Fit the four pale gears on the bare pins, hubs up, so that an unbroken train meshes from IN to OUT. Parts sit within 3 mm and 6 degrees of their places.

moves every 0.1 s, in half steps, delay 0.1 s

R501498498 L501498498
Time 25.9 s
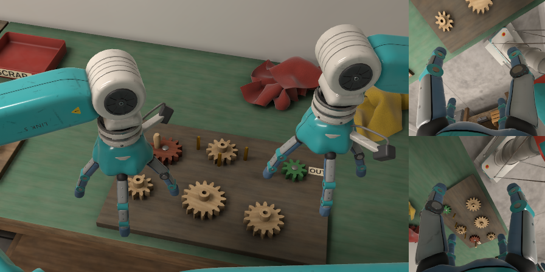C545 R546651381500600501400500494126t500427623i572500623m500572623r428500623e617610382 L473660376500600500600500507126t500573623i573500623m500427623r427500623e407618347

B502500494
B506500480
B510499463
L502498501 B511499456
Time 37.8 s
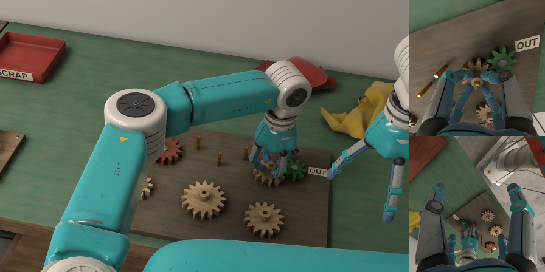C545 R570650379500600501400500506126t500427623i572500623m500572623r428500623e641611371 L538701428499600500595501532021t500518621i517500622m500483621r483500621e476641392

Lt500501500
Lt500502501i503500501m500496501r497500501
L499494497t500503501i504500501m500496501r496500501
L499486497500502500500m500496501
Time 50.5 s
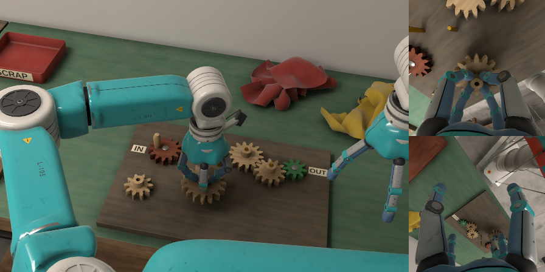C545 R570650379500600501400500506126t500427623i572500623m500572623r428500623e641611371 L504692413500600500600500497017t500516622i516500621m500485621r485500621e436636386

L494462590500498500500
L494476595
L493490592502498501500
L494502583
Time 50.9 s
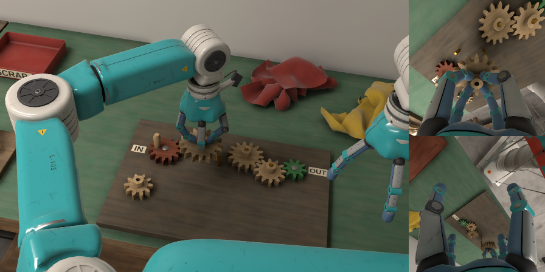C545 R570650379500600501400500506126t500427623i572500623m500572623r428500623e641611371 L502686433500600499600500498017t500516622i516500621m500485621r485500621e443633388

L496510561503498499500
L498516538
L497514520500498500500
L499510506500498500500
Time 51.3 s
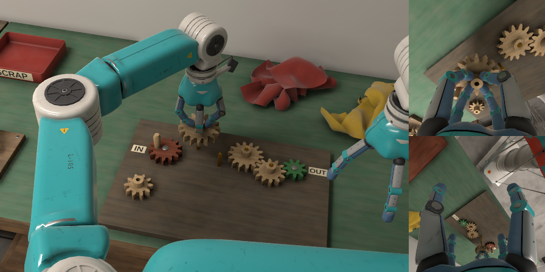C545 R570650379500600501400500506126t500427623i572500623m500572623r428500623e641611371 L501689445500600500600500500017t500516622i516500621m500485621r485500621e452634391

L498506499
L499504497
hold
L501498498
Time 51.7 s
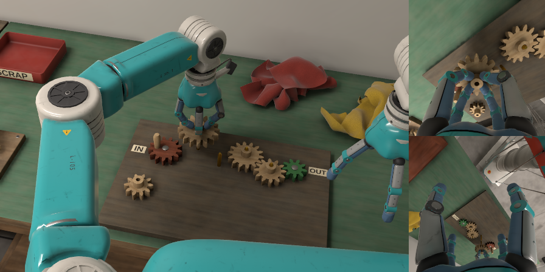C545 R570650379500600501400500506126t500427623i572500623m500572623r428500623e641611371 L500690445500600500600500500017t500516622i516500621m500485621r485500621e452635391

hold
hold
L500500496501500498500
L500504496502498497500
L499504497
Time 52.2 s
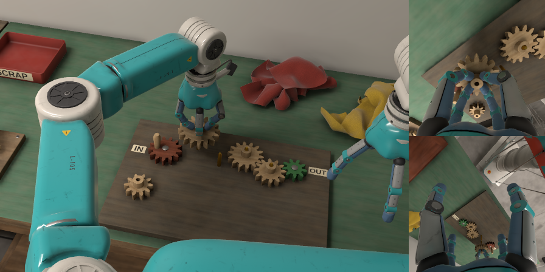C545 R570650379500600501400500506126t500427623i572500623m500572623r428500623e641611371 L501691445501600500600499500017t500516622i516500621m500485621r485500621e452636391

L498504499
L499506497
L501510498
L501512498
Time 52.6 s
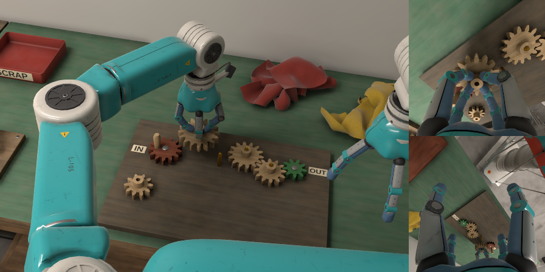C545 R570650379500600501400500506126t500427623i572500623m500572623r428500623e641611371 L501693445502600501600498501017t500516622i516500621m500485621r485500621e451637391

L499514497
L499510497
L501504498
L501500498
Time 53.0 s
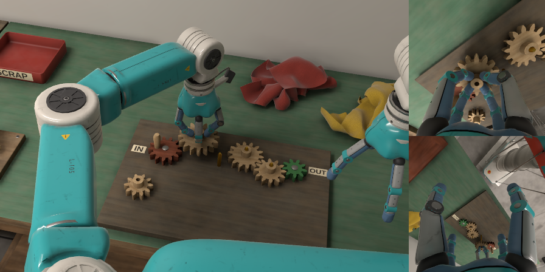C545 R570650379500600501400500506126t500427623i572500623m500572623r428500623e641611371 L501696445502600501600498501017t500516622i516500621m500485621r485500621e451638391

hold
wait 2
L501500498t500494497i489499495m500509496r510499495
L501504498
L499508497
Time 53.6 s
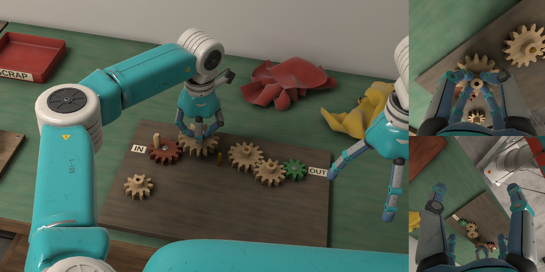C545 R570650379500600501400500506126t500427623i572500623m500572623r428500623e641611371 L501697445502600501600498501017t500516622i516500621m500485621r485500621e452639391

L501510498
L500510500
L501512498
L501510498
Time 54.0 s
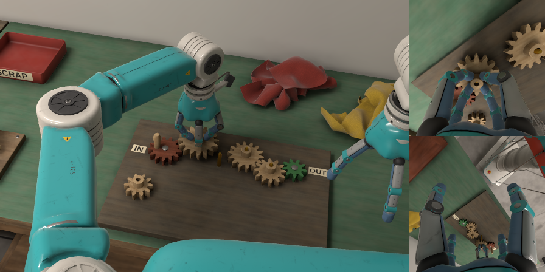C545 R570650379500600501400500506126t500427623i572500623m500572623r428500623e641611371 L500699445502600501600498501017t500516622i516500621m500485621r485500621e452640391

L501508498
L501504498
Lt500495498i492499496m500507497r508499496
L501498498t500498499i497500499m500503499r503500499
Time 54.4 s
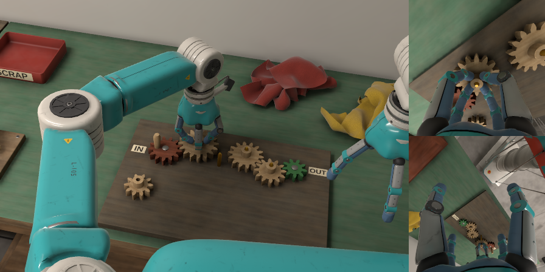C545 R570650379500600501400500506126t500427623i572500623m500572623r428500623e641611371 L501702445501600501600499501017t500516621i516500621m500485621r485500621e452641391

Lt500501500i501500500m500499500r499500500
Lt500502500i502500500m500498500r498500500
Lt500504500i503500500m500497500r497500500
Li503500500m500497500r497500500
hold
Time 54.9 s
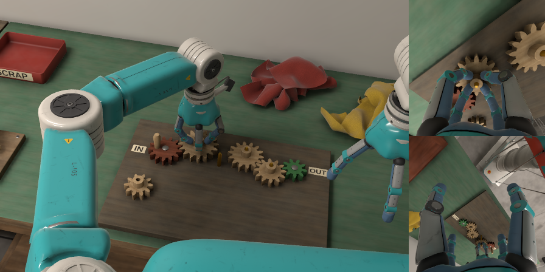C545 R570650379500600501400500506126t500427623i572500623m500572623r428500623e641611371 L501702445502600501600498501022t500518622i518500622m500482622r483500622e452641391

L498496499m500498500r497500500
L498494499t500502501i502500501m500497501r496500501
L498484499t500503501i503500501m500497501
L498472496m500497501r497500501
L488456485
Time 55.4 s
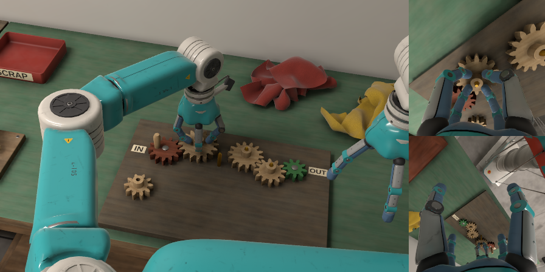C545 R570650379500600501400500506126t500427623i572500623m500572623r428500623e641611371 L501701445502600501600498501029t500521622i521500622m500479622r479500622e452641391

L473446472
L450448451i501500501
L433460433m500499500r499500500
L422476424499500502500
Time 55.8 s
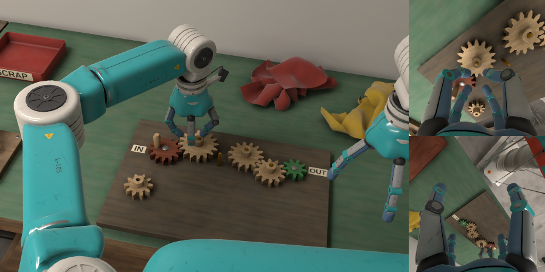C545 R570650379500600501400500506126t500427623i572500623m500572623r428500623e641611371 L497692441502600501600498501032t500523623i523500623m500477623r477500623e442635388

L423488423
L428500426
L433508433497500501500
L449516450
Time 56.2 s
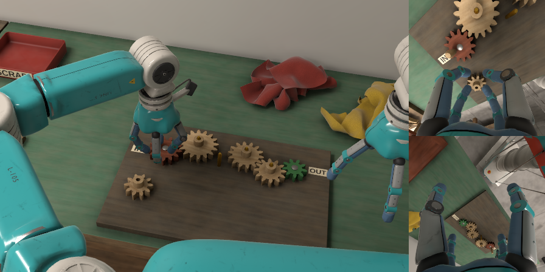C545 R570650379500600500400500506126t500427623i572500623m500572623r428500623e641611371 L479688423501600501600499501033t500523623i524500623m500477623r477500623e422633378

L467518466499500502500
L484516483
L495512492
L499508497
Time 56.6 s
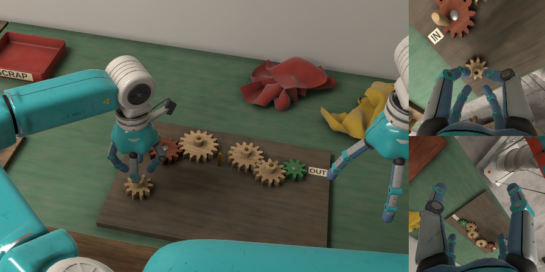C545 R570650379500600501400500506126t500427623i572500623m500572623r428500623e641611371 L471692415500600500600500501033t500523623i524500623m500477623r477500623e414633371

hold
L500500500
hold
hold
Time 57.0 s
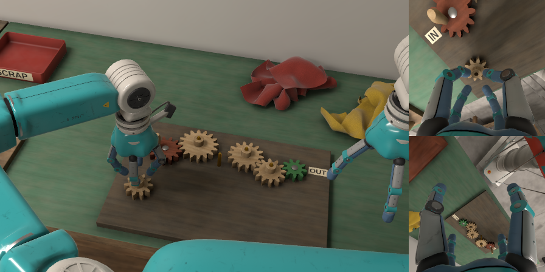C545 R570650379500600501400500506126t500427623i572500623m500572623r428500623e641611371 L471694415500600500600500501033t500523623i524500623m500477623r477500623e414634371

hold
L498504499
L498512499
L500520500
L500522500t500499500i498500499m500502500r502500500
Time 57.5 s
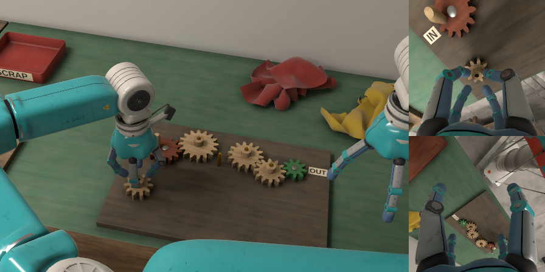C545 R570650379500600501400500506126t500427623i572500623m500572623r428500623e641611371 L471696415500600500600500501033t500523623i524500623m500477623r477500623e414635371

L500520500t500497499i494500498m500504499r505500499
L501516498t500498501i496500500m500502501r503500501
L499510497t500499500i497500499m500502499r502500499
L499504497t500495498i493500497m500507497r507500497
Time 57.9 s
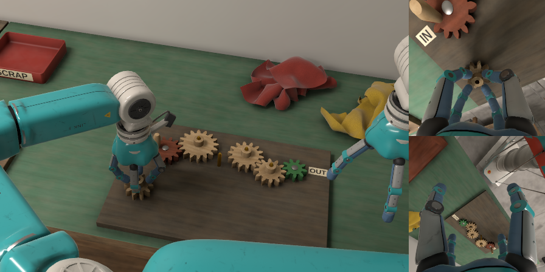C545 R570650379500600501400500506126t500427623i572500623m500572623r428500623e641611371 L471701416500600500600500501029t500521623i520500623m500479623r480500623e414637371

Lt500499500i499500500m500502500r502500500
Lt500496498i494500498m500506498r507500498
Lt500496499i494500498m500506498r507500498
Lt500493497i489500495m500511495r511500495
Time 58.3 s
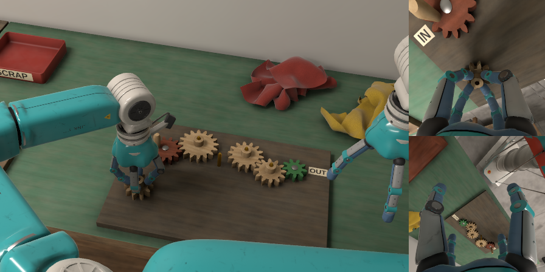C545 R570650379500600501400500506126t500427623i572500623m500572623r428500623e641611371 L471701416500600500600500501023t500519622i517500622m500482622r483500622e414637371

Lt500493498i489500495r511500495
Lt500494497
L500494500
L501486498
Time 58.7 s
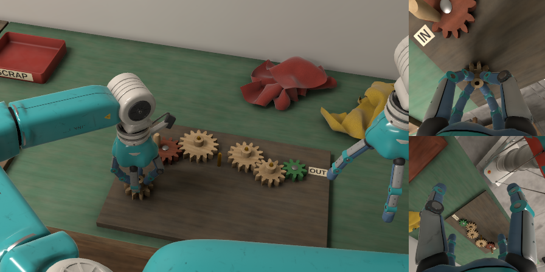C545 R570650379500600501400500506126t500427623i572500623m500572623r428500623e641611371 L471701416500600500600500501017t500516621i515500621m500485621r485500621e414637371

L506472501500498500500
L522452506500496500500
L540440515500496500500e531472526
L564442525500496500500
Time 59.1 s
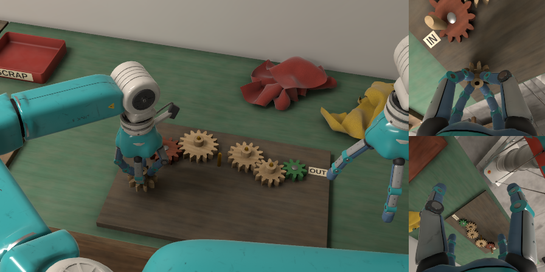C545 R570650379500600501400500506126t500427623i572500623m500572623r428500623e641611371 L474694417500600500600500503017t500516621i515500621m500485621r485500621e415635373

L587450534500496500500
L598464539500496500500
L603480539500496500500
L599494537500496500500
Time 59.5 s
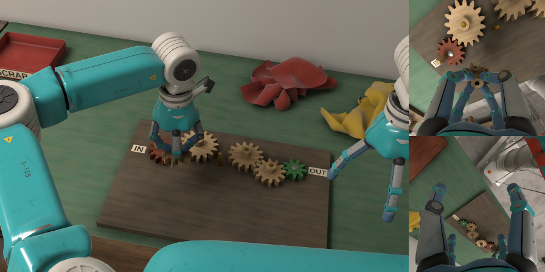C545 R570650379500600501400500506126t500427623i572500623m500572623r428500623e641611371 L490686424500600500600500506017t500516621i515500621m500485621r485500621e430631383

L591502535503496499500
L570512527503496499500
L548518518500496500500
L523516509
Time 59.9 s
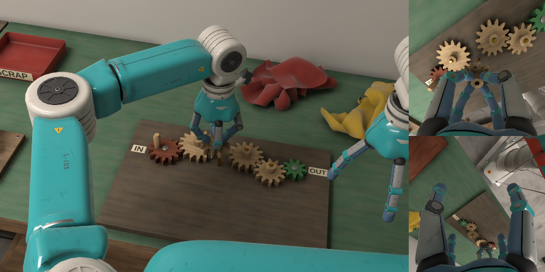C545 R570650379500600501400500506126t500427623i572500623m500572623r428500623e641611371 L510687433500600500600500509017t500516621i515500621m500485621r485500621e449633390

L508512502
L501508498503500499500
L501504498
hold
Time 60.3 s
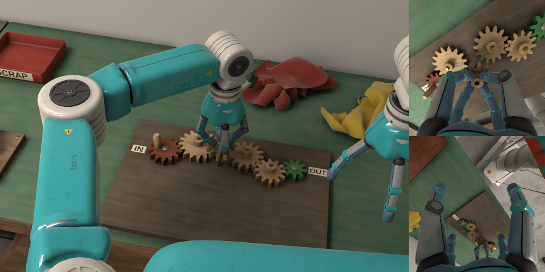C545 R570650379500600501400500506126t500427623i572500623m500572623r428500623e641611371 L512690434500600500600500510017t500516621i515500621m500485621r485500621e453635391

L498500499
hold
hold
hold
L499498497498498499500
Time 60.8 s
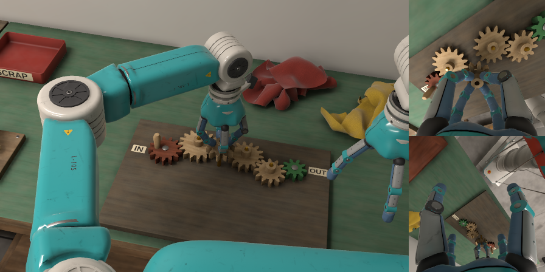C545 R570650379500600501400500506126t500427623i572500623m500572623r428500623e641612371 L512691434500600500600500510017t500516621i515500621m500485621r485500621e453635391

hold
L498500499
L498504499
L501508498
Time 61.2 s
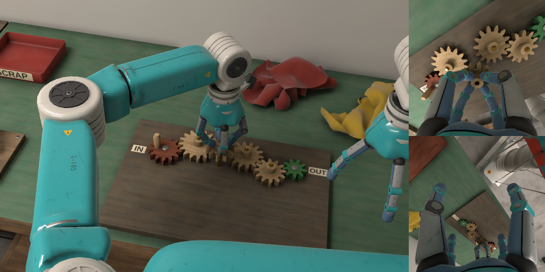C545 R570650379500600501400500506126t500427623i572500623m500572623r428500623e641612371 L512691434501600500599499511017t500516621i515500621m500485621r485500621e453635391

L501508498
L501510498
L499514497
L499512497
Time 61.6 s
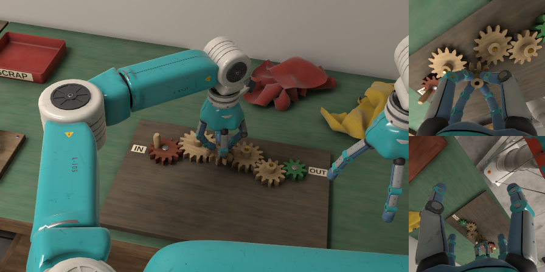C545 R570650379500600501400500506126t500427623i572500623m500572623r428500623e641612371 L512694434501600500599500511017t500516621i515500621m500485621r485500621e453637391

L499506497
hold
hold
hold
L501502498
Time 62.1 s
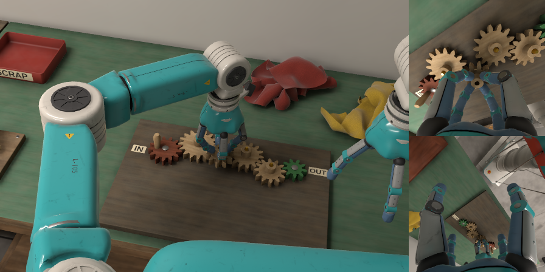C545 R570650379500600501400500506126t500427623i572500623m500572623r428500623e641612371 L512696434501600500599500511017t500516621i515500621m500485621r485500621e453638391

L501506498500498500500
L499510497
L498510499
L501510498
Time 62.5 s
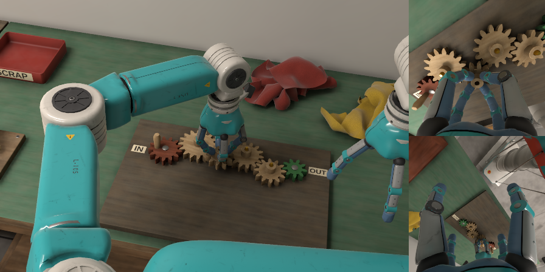C545 R570650379500600501400500506126t500427623i572500623m500572623r428500623e641612371 L512697434501600499599500511017t500516621i515500621m500485621r485500621e453639391

L501510498
L498510499
L498508499
L501504498
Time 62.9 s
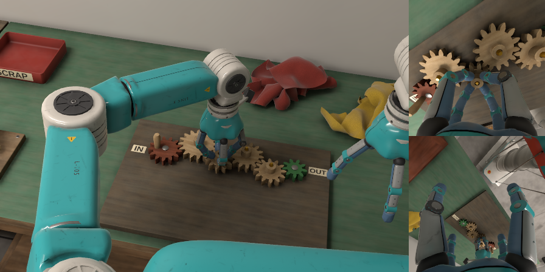C545 R570650379500600501400500506126t500427623i572500623m500572623r428500623e641612371 L512700434500600499599500511017t500516621i515500621m500485621r485500621e453640391

Lt500496498i492500496m500506498r508500496
Lt500499499i497500499m500502499r503500499
Lt500501500i501500500m500499500r499500500
Lt500502500i502500500m500498500r498500500
Lt500503500i503500500m500497500r497500500
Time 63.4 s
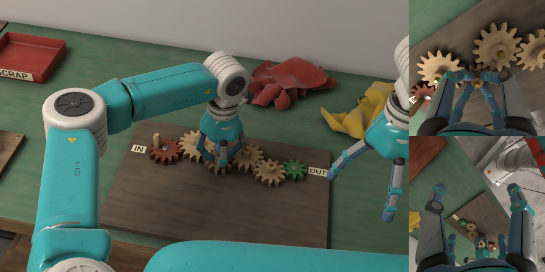C545 R570650379500600501400500506126t500427623i572500623m500572623r428500623e641612371 L512701434500600500599500511019t500517621i516500621m500484621r484500622e453641391

hold
Lt500501500
L498496499t500502501i503500501m500497501r496500501
L498494499t500503501i504500501m500496501r496500501
L499486497m500496501r496500501
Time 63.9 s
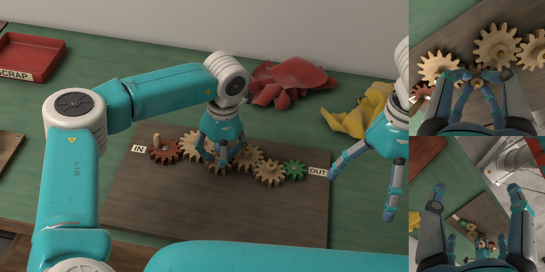C545 R570650379500600501400500506126t500427623i572500623m500572623r428500623e641612371 L512701434500600499599500511026t500520622i520500622m500481621r480500622e453641391

L499476497t500502501i503500501m500496501
L499456495i502500501
L496440488t500506501i506500501m500493501r494500501
L489430468t500514501i514500501m500486501r486500501
